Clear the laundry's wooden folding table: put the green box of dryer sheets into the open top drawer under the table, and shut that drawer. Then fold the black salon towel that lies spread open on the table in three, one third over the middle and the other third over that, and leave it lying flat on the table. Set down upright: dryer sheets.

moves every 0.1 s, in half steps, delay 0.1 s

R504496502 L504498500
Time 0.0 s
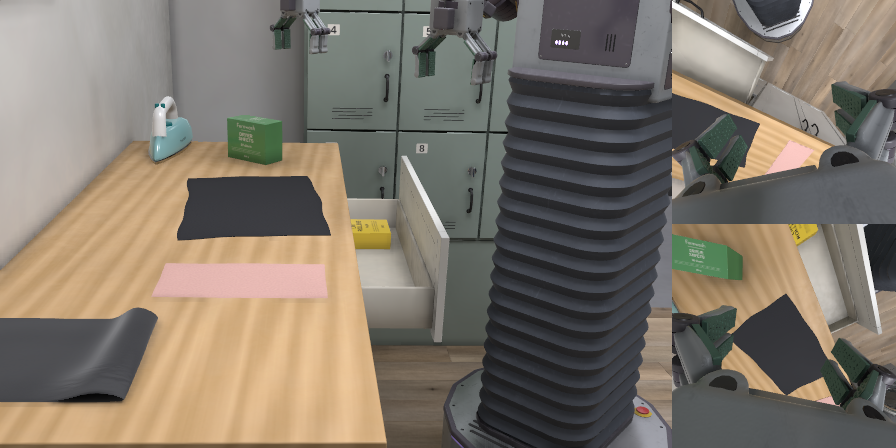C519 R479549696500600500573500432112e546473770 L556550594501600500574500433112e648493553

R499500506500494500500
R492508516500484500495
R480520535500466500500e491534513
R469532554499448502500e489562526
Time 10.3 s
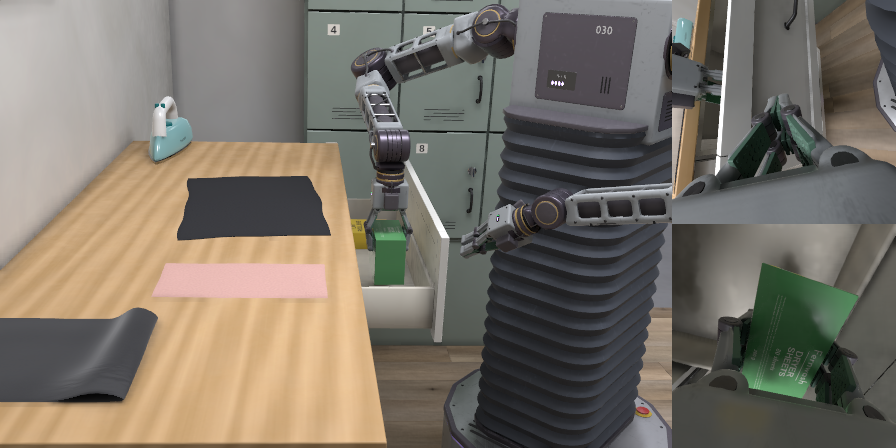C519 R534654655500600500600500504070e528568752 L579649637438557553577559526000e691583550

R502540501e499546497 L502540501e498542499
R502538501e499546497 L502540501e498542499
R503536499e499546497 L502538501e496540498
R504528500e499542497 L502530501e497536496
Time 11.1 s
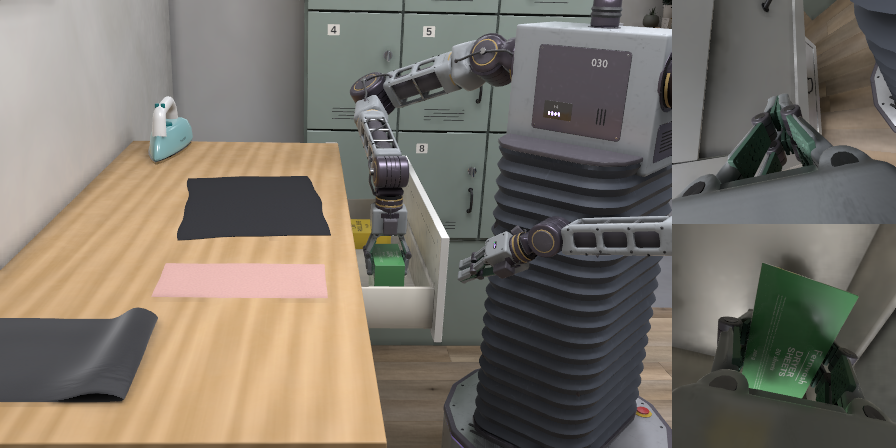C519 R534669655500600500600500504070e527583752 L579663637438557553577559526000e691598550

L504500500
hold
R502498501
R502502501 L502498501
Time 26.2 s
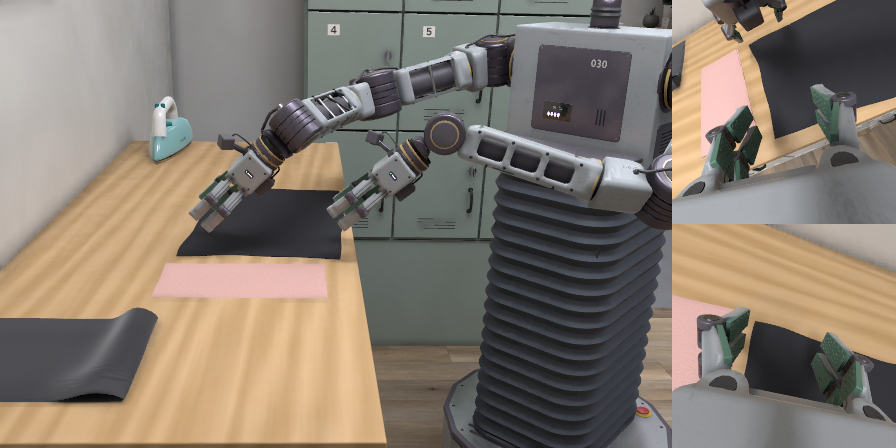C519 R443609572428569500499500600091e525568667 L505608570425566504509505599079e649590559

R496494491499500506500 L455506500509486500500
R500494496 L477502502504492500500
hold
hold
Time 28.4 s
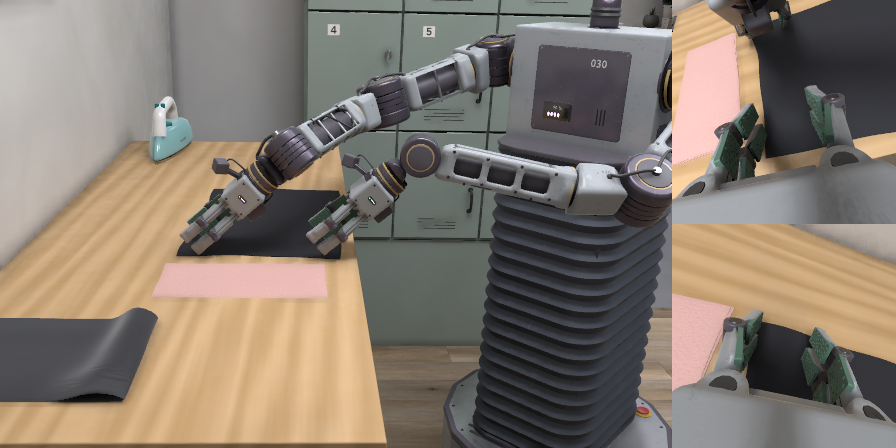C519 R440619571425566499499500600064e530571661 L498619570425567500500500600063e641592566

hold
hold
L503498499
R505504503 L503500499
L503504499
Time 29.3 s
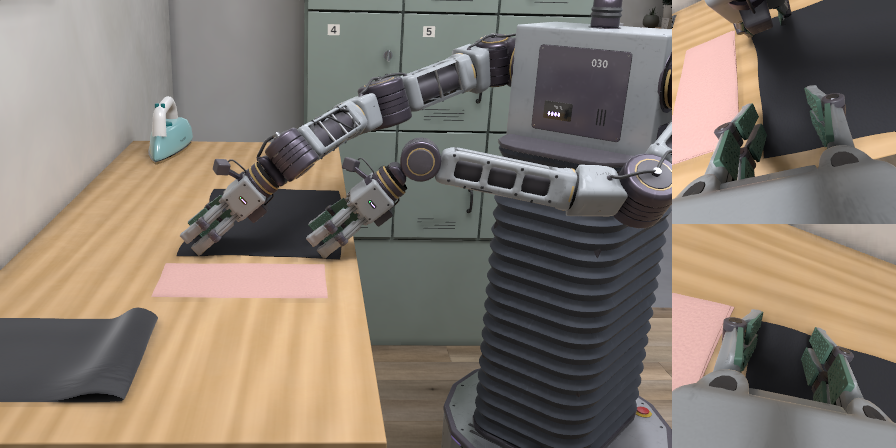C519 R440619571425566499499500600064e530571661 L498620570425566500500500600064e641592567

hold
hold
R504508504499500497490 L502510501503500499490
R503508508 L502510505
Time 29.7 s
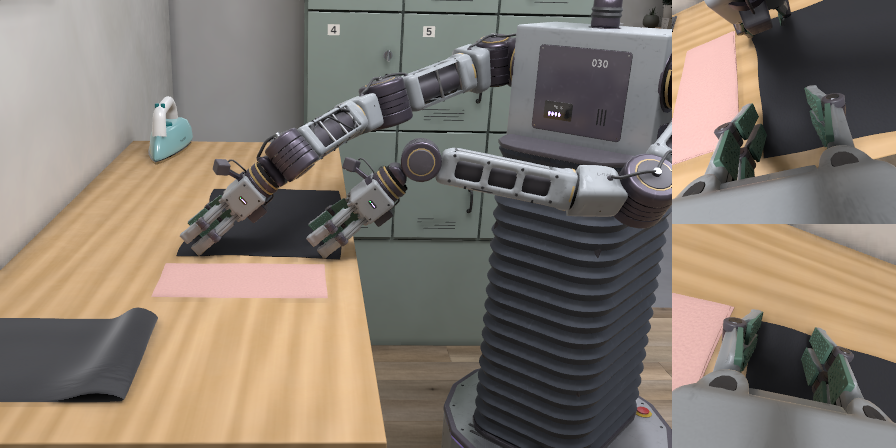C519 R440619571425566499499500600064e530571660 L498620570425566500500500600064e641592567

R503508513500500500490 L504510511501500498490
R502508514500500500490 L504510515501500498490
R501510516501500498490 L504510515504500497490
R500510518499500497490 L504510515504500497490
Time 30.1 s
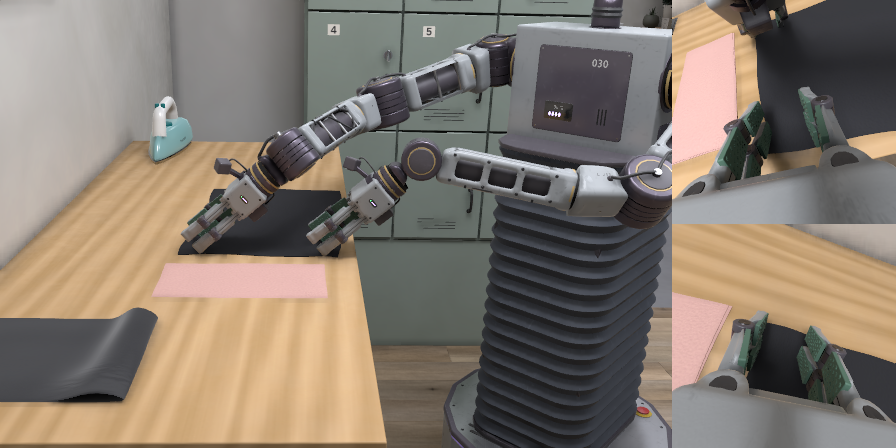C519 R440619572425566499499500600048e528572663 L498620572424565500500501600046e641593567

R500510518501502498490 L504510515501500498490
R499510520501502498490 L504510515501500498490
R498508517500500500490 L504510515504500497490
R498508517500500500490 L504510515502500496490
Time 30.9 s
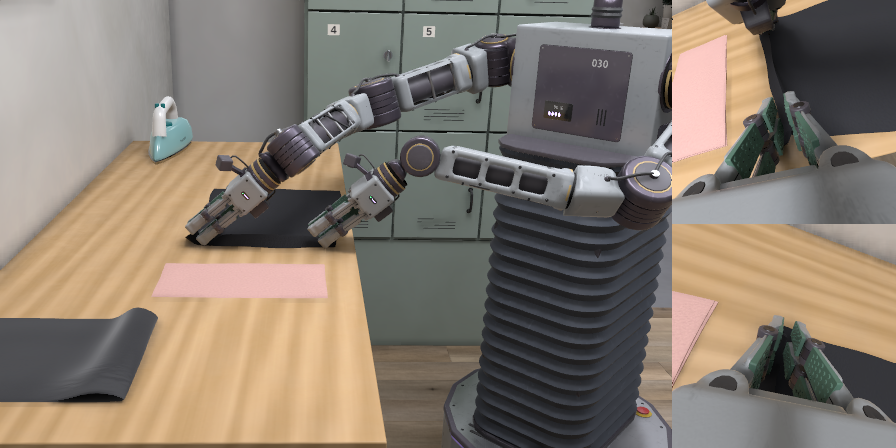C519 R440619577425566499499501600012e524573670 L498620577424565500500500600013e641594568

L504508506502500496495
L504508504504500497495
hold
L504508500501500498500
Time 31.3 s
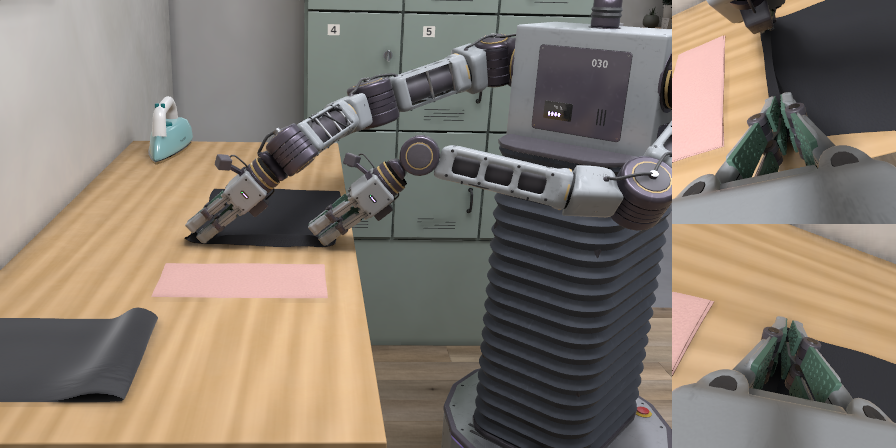C519 R440619578425566498499501600006e524574671 L498620578425566500500500600005e641594568

hold
hold
R500496509 L505496503501500498490
R499478511 L506480505502500496500
R497452523498502499500 L505456521497500496500
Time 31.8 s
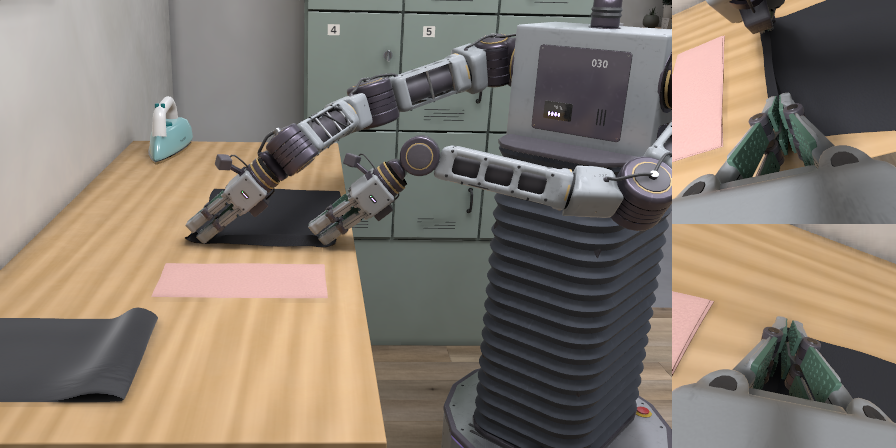C519 R440619578425567499499501600005e523574672 L498620578425566500500500600002e641594568

R498430539494502499500 L507432539493500496500
R502430559488502501500 L509428558486500497500
R506444568484500501495 L509446567483500498500
R505466574482500500500 L506468572480500499500
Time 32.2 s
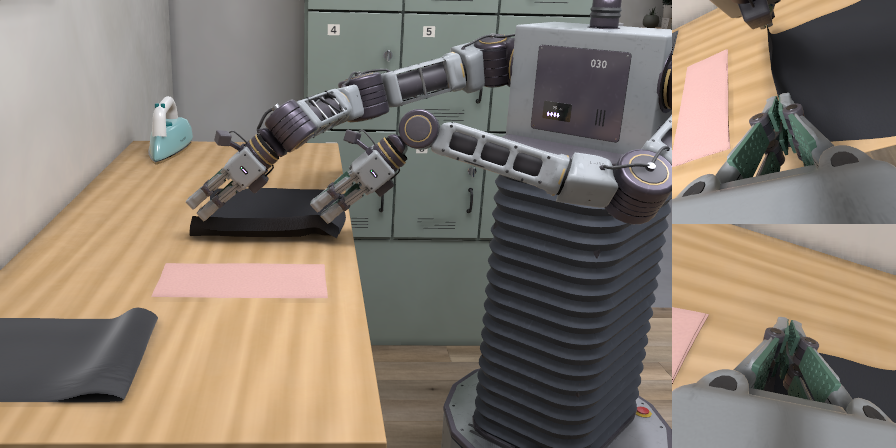C519 R439608586426567496500505600003e518571683 L499609585426567496500505600002e638589567

R503486582480500499500 L505490579480500499500
R506506586480500499500 L504508585479500501500
R505524583480500499500 L505524583481500502500e475498528
R506536572483500498500 L506536572484500501500e477480515
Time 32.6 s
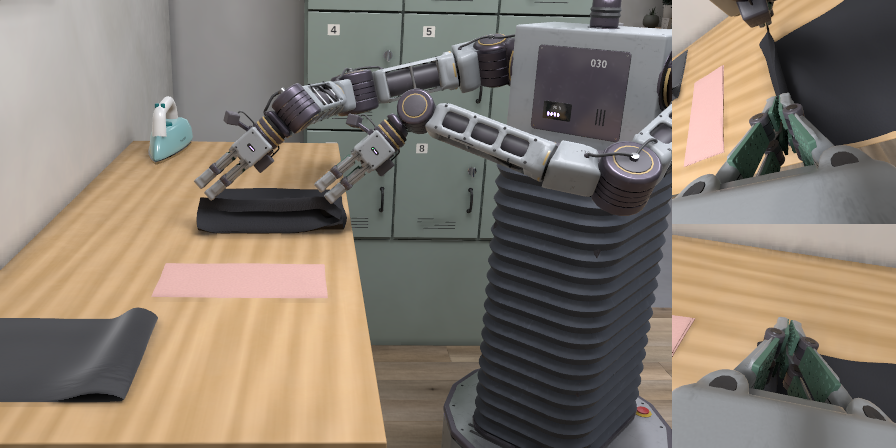C519 R440606602426565487499519598003e514573706 L500607602426566487500519598002e633588571

R504540555487502498500 L506542555489500499500e477466506
R504544540491502500500 L505546538492502498500e479464503
R503540526493500501500 L505542525494502499500e482472504
R502530519 L504532518
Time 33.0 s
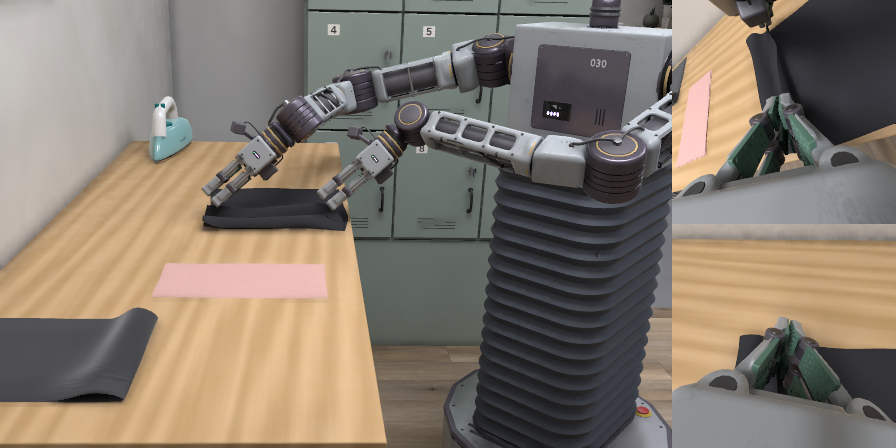C519 R441615614426564481500529596003e515575722 L500616614426564480499529596002e629582573

R504516511 L504514511498500499500
R502512505
hold
hold
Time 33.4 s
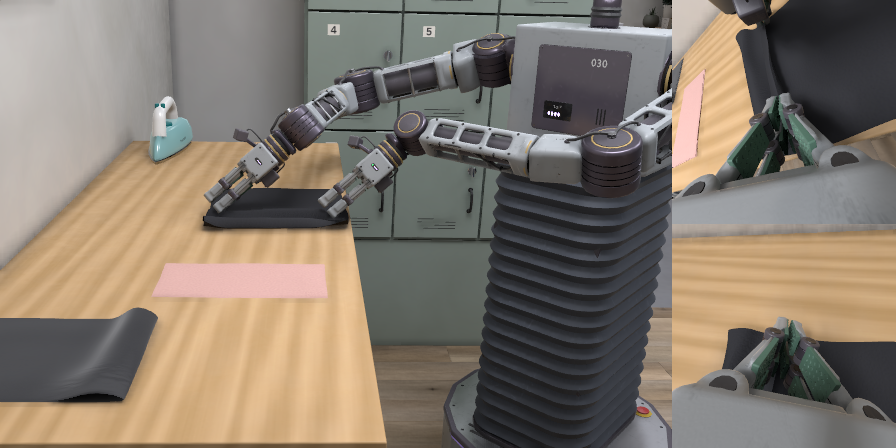C519 R441618617426563479499531595004e515576725 L501620617426564479500531595002e628581574

hold
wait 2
R500502504509500500513 L500492504511500501514
R502498510518500500534 L498486508520500501535
R502492514522500500500 L498486513521500502500
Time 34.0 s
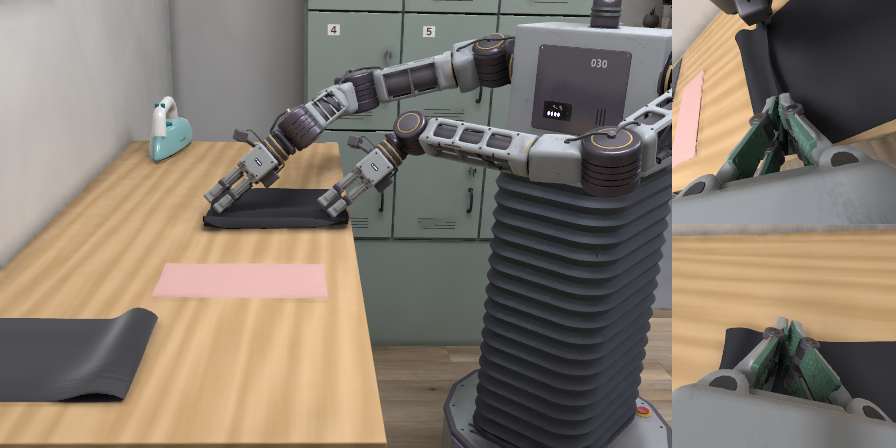C519 R441618617426564479499531595005e515576725 L501620617426564479500531595002e628581574

R504488518522500500536 L501486516521500502540
R504488520521500502500 L504488520521500502525
R503490521521500502531 L504490522520500501527
R502490528520500501500 L503492530520500501500
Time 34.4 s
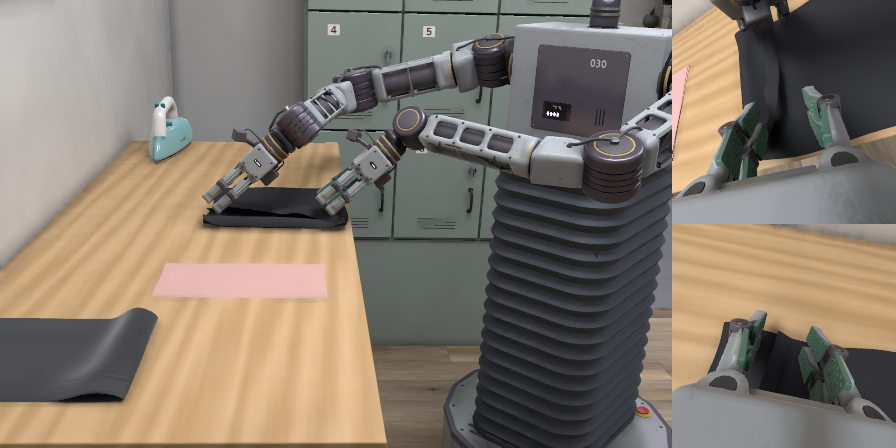C519 R441618621426566491499513599058e515574723 L500618620426566491499513599059e629583574

R502490537516500499521 L501490538517500502521
R502486550511502501500 L500486549511500501500
R502482564508502502503 L500484563507500499500
R501476583504500500500 L495476582504500500500
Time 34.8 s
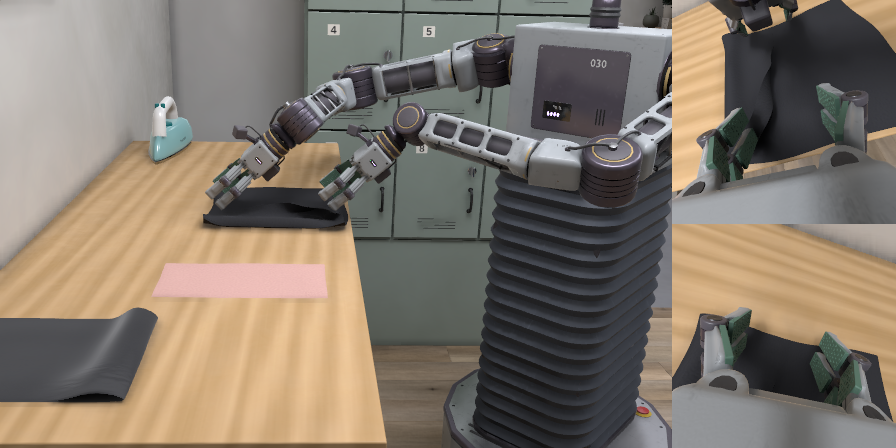C519 R441616628426567499500502600088e515573726 L500616628426567499499501600088e628586576

R500472598 L488472599e453470553
R499468605500500500500 L486468609e446452558
R500468603 L486468603e450448560
R501476579 L492476579e462454548
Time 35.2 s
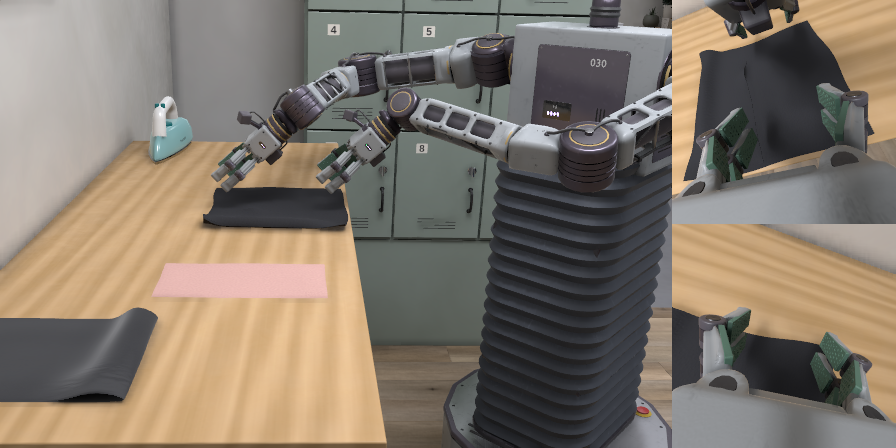C519 R441611648426567500499500600089e518566743 L497611648426567500499499600088e620580587

R503482548 L496482547e477470533
R502490519 L501492521e488488519
R502494505
hold
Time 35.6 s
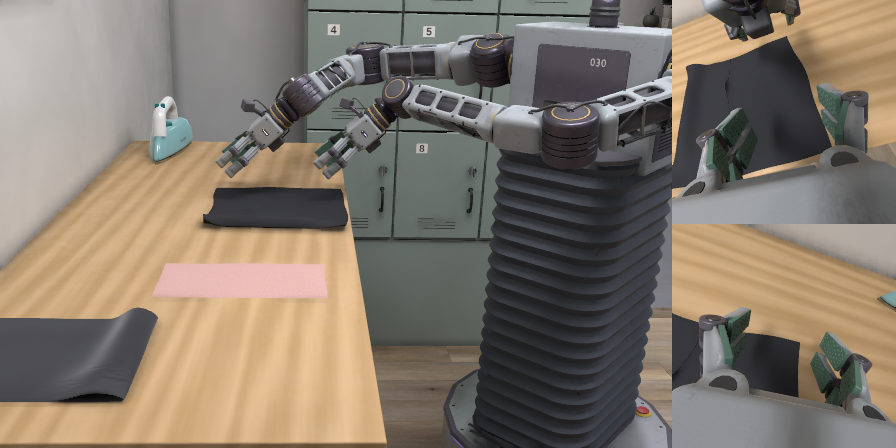C519 R441608660426567500499500600089e522561753 L496608660426567499499500600088e614574594

hold
R503506504500500500491 L504508504500500500492
R504518506500500500476 L506520510500500500477
R503532508 L508534515
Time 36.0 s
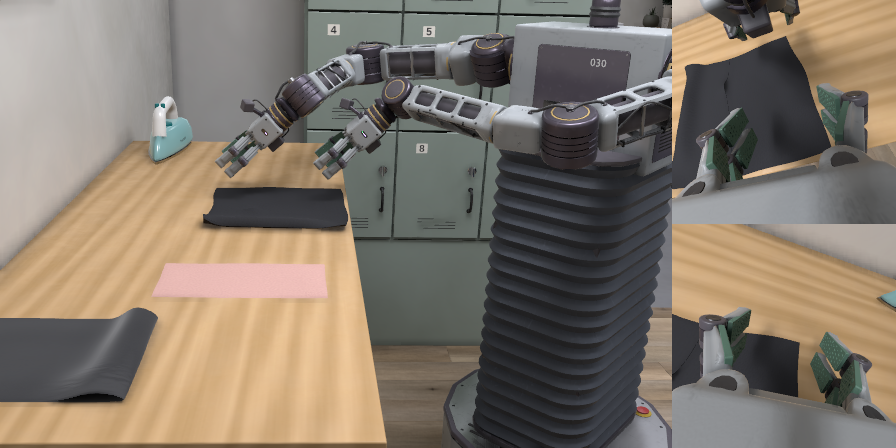C519 R441609660426567500500500600086e522561753 L496609660426567500499499600087e614574594

R503538508500500500492 L508540515500500500487
R504534506 L508536511
R504524502 L506526505
R504516500 L504518502
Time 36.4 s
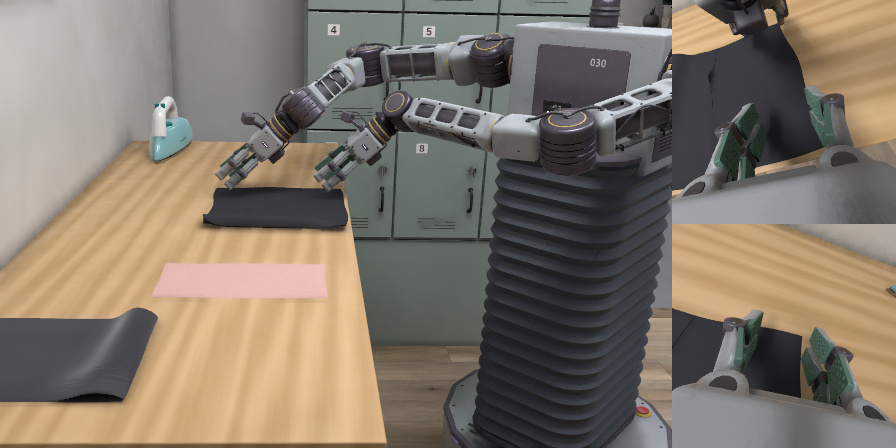C519 R441616662426567500500500600063e523562754 L497616663426567500499499600063e615577596

R503512499 L502514501
L503508499
L504502500
hold
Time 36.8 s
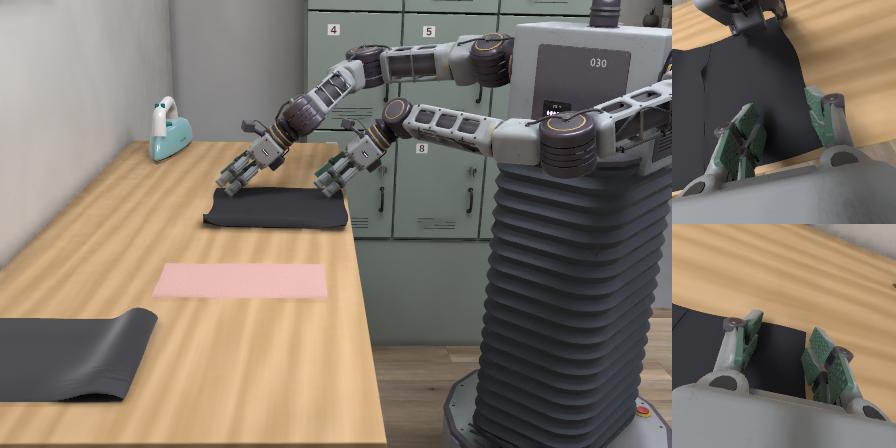C519 R441620662426567500500500600063e522563753 L497620663426567500499500600063e615579596

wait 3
R502500501
R502504501 L503504499
R504506500
hold
R502508501 L503506499
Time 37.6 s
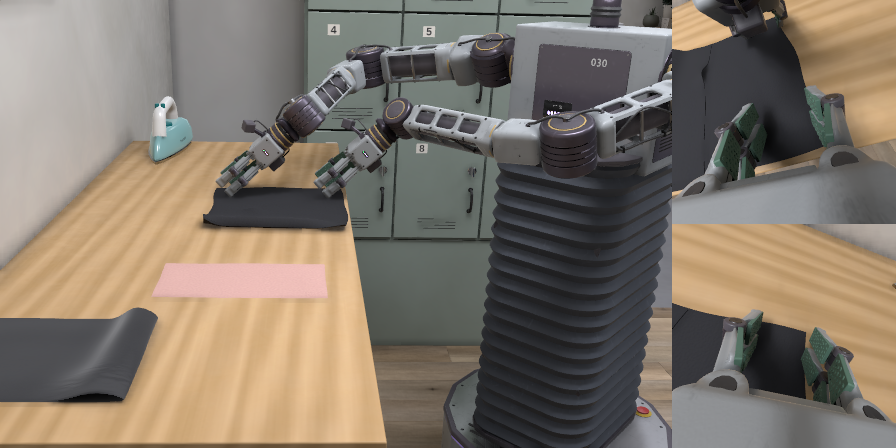C519 R441620662426567500500499600063e522563753 L497620663426567500499500600063e615579596

hold
hold
R504508497498500499490 L504506497501500498490
R503506495 L504506493
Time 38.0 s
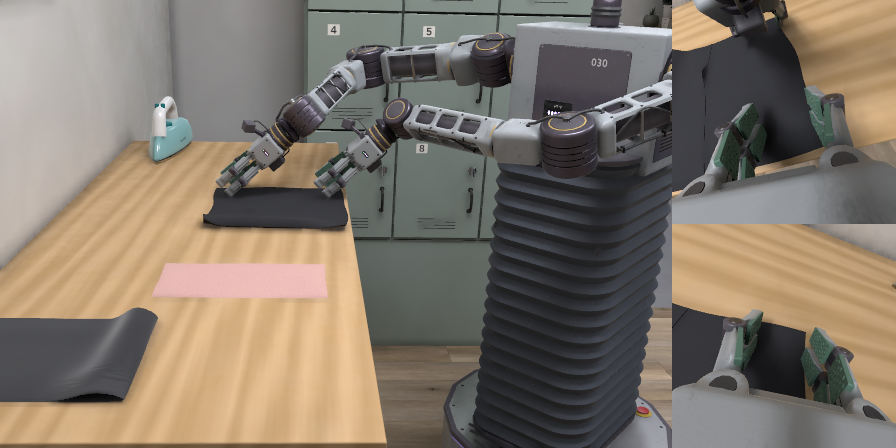C519 R441620662426567500500499600064e522563753 L497620663425567500499500600063e615579597

R501508489498498499490 L504506488500500500490
R501508485498498499490 L504506484500498500490
R501508485498500499490 L503506481498498499490
R500508487498500499490 L504508484499500497490
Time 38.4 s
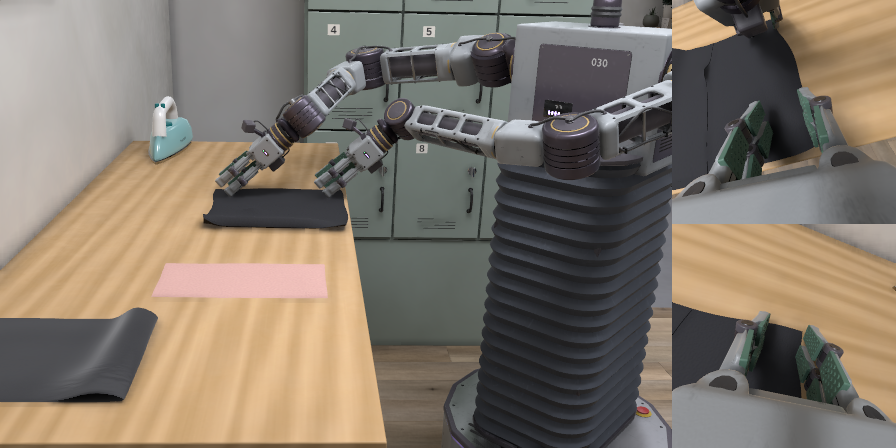C519 R441620661425567500499499600047e522564752 L497620662425566500499499600046e616579595

R499508488498500499490 L504508484499500497490
R500508487496500498490 L503508486498500499490
R500506487496500498490 L504508484496500498490
R500506487498500499490 L503506486498500499490
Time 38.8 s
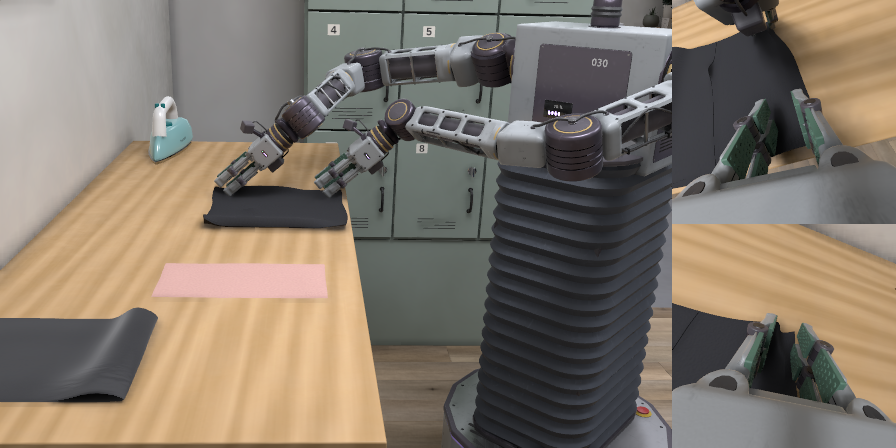C519 R440620658425567501500499600030e521565750 L498620660425566500499498600031e616579593

R500506487498498499490 L504506482499498497490
R500506487498498499490 L504506484499498497490
R499506488497500501491 L504506484498500499490
R499506488497500501494 L505506485498500499491
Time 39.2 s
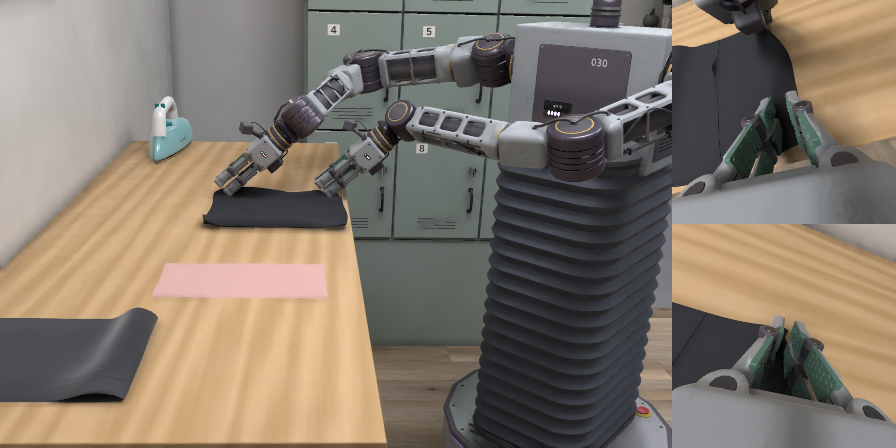C519 R440620655426567500499499600010e520566748 L498620657425567500499499600017e617579592

R500506491 L504506487499500497492
L504508491499498497493
L504508496499498497495
hold
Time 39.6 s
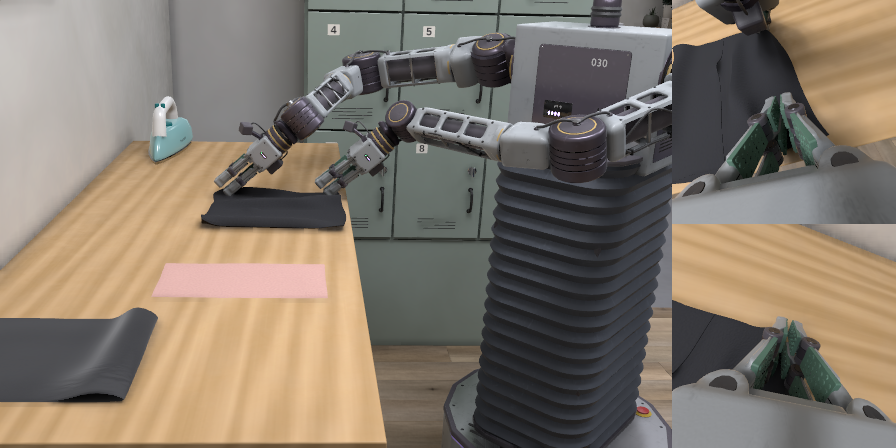C519 R440620654426567499499500600005e520566747 L498620655425566500499499600002e617579590

hold
L503506499
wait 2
L503498499501500498510
L502488501499502497528
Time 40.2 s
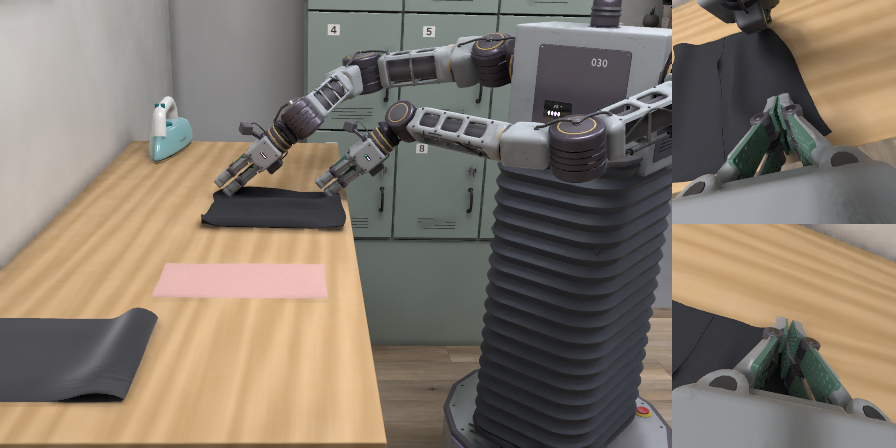C519 R440620654425567499499500600005e520566747 L498620655425567499499499600000e617579591

L501486503
L497486505500500500527
L496488507
L496488507500500500527
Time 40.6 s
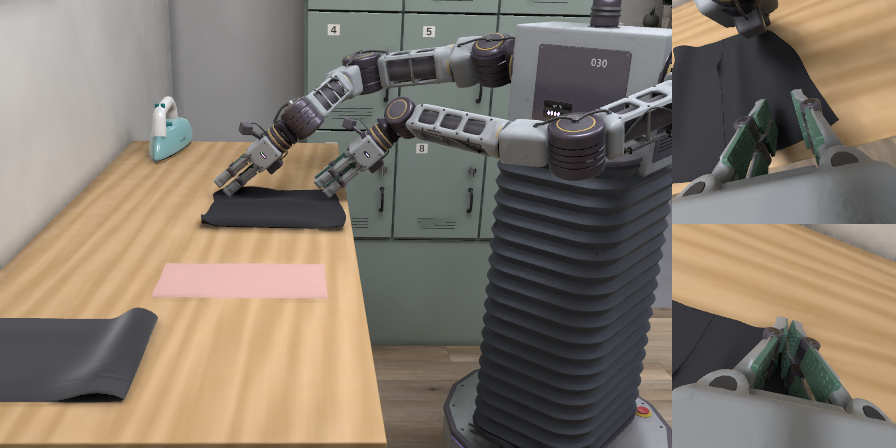C519 R440620654426567499499500600005e520566747 L498619656426568500500500600031e617578591

L496490507
L496492504
hold
hold
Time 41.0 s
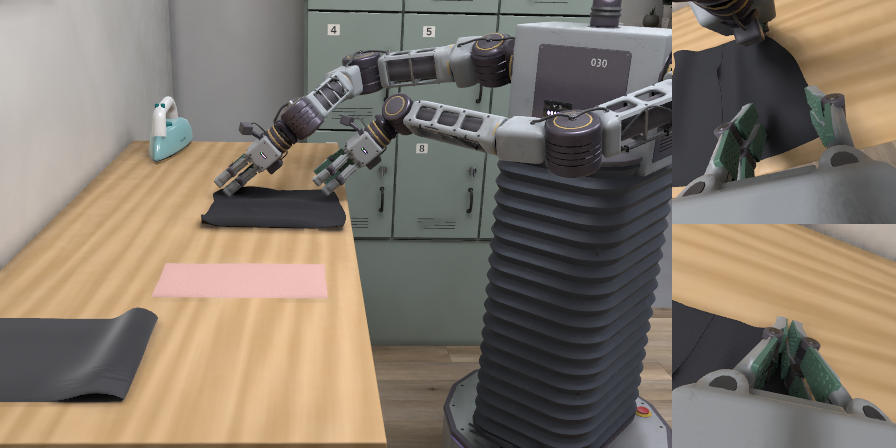C519 R440620654426567499499500600005e520566747 L496617657426568500499500600063e616577593

hold
L496502507499500502500
L493504514
L492508516
L494512513
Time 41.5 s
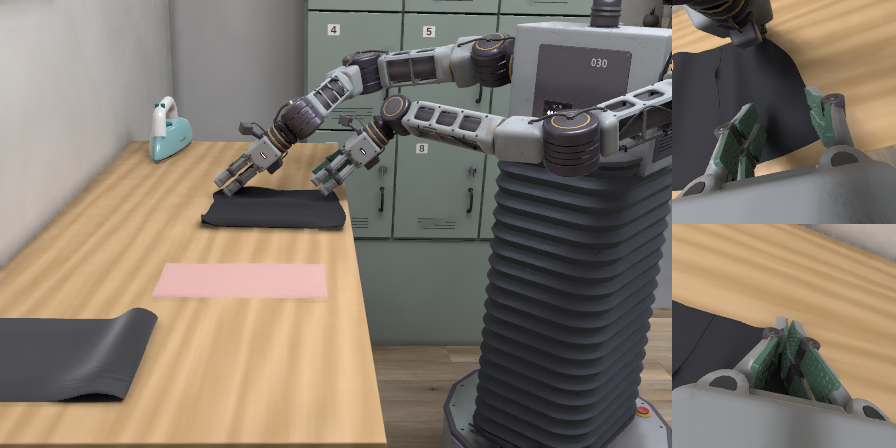C519 R440620654425567499499500600005e520566747 L495618658426567500500500600063e615577595

L497514505
L499512502
L502506501
hold
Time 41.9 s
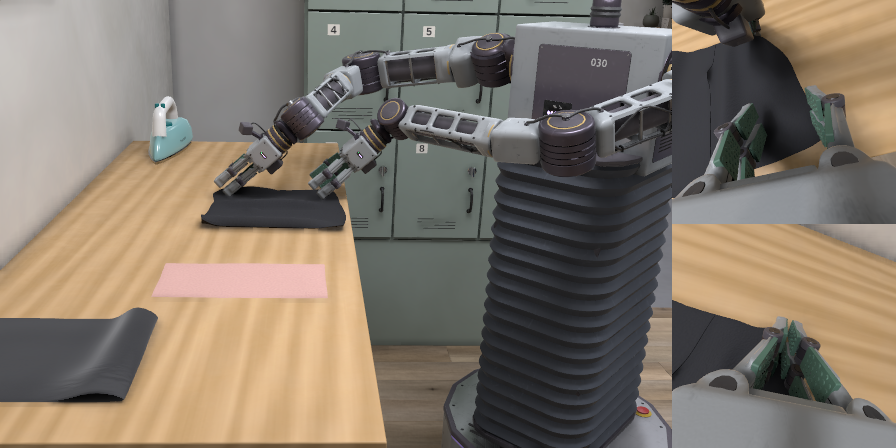C519 R440620654426567499499500600005e520566747 L494620660426567499499500600064e614578597

hold
hold
L503506499
L503506499502498501490
L502506496
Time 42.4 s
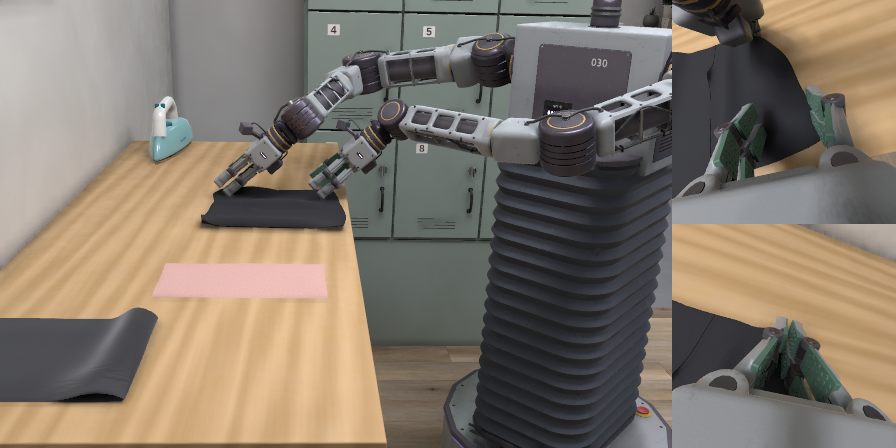C519 R440620654425567499499500600005e520566747 L494621660425567499500501600064e614578597

L502506492503500499490
L502506492503500499490
L502506492503500499490
L504508493503500499490
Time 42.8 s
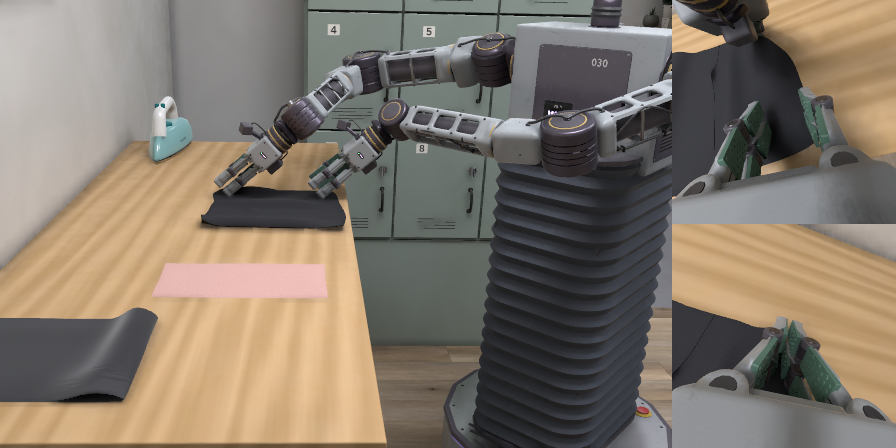C519 R440620654425567499499500600005e520566747 L494620659425566498499501600046e615578596

L504506493503500499490
L505506494503500499490
L506506492504500497490
L507506490504500497490
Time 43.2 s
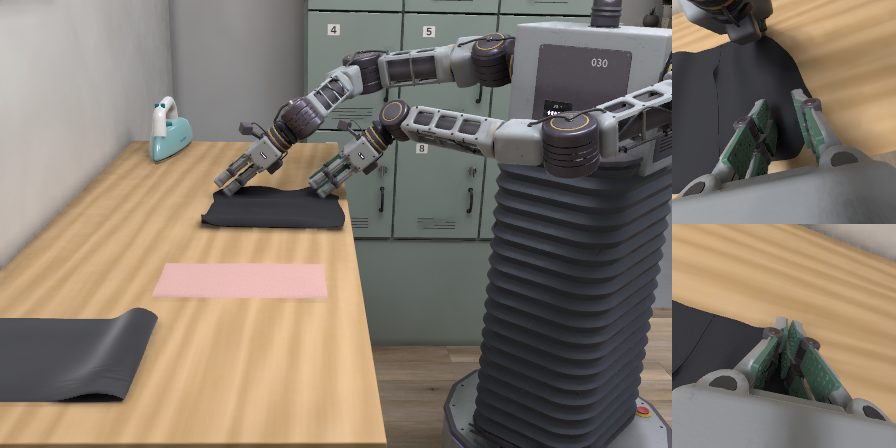C519 R440620654425567499499500600005e520566747 L494620658425566499499501600029e615578595

L509506491501500498490
L513506493501500498490
L514506494501500498491
L512506495501500498493
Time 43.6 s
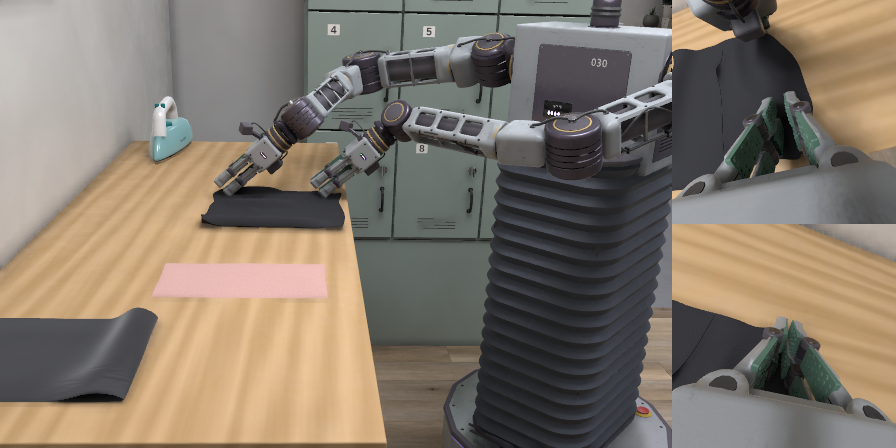C519 R440620654426567499499500600005e520566747 L495620656425566499499500600012e616579593

R499506502500500500490 L509506496501500498495
hold
hold
hold
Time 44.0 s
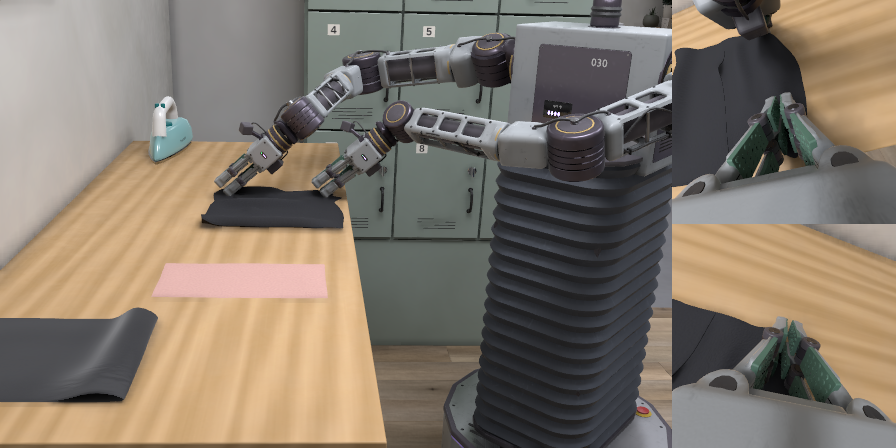C519 R440620654426567499499500600005e520566747 L496620655424566499499500600005e617579592

hold
L505506503500500496490
hold
L507506504
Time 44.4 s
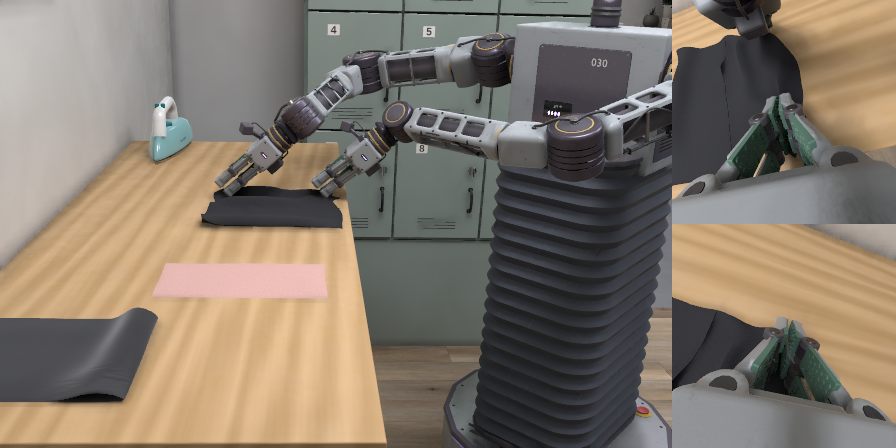C519 R440620654426567499499500600004e520566747 L496620655425566499499500600002e617579592

L508506502501500498500
hold
hold
R499486497503502499500 L507488499502500496500
R498466490506502501500 L508468493504500496500
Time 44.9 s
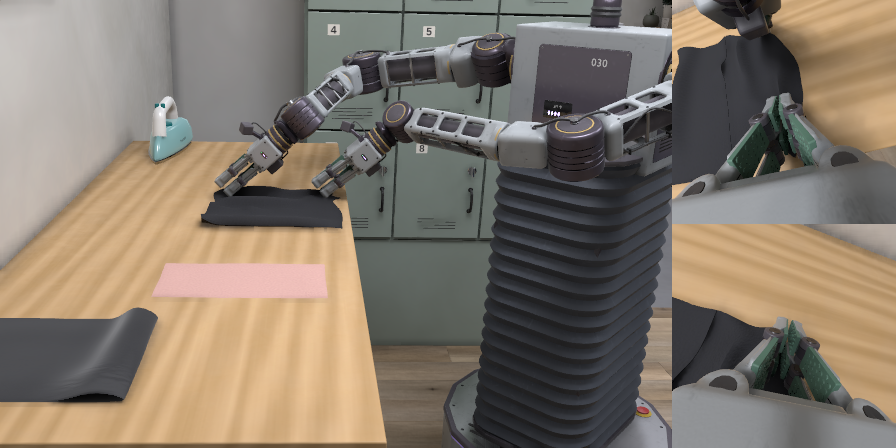C519 R440620654426567499499500600004e520566747 L496620655424565499499500600002e617579592

R498442472510502503500 L507444472509502496500
R502430452513500502500 L510428449515502496500
R505430428517500502500 L514432428519500498500
R505446420519500503500 L514446420518500500500
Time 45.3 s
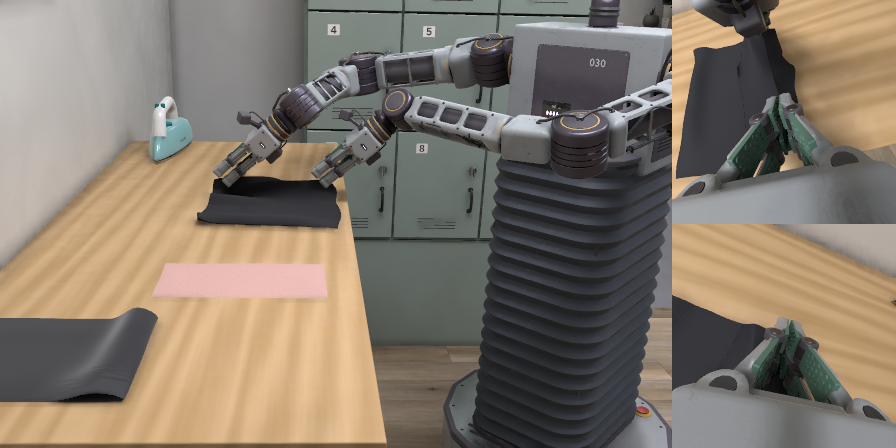C519 R440613650426568503499495600003e518567741 L496613651426567502499496600002e618576586

R503462432515500505500 L510462431515500501500
R499474453509500504500 L506472452512500499500
R497482479505500503500 L506484479
R499490497 L507490495
